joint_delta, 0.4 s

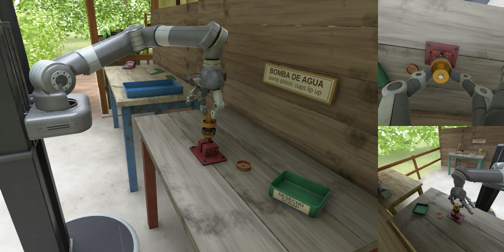R joints -30 72 -93 95 36 111 165, 596 -192 1012, 0 -1 -100, -7 100 -1, 40, tips 0 -33 176, 30 125 157, 0 30 178, -30 124 157. Torso joints 762. Camera 184 -966 1334, 36 85 -40, 92 -38 1

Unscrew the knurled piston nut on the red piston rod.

R500513489501504516473476t500508500i500500500m500492500r500499501 T501
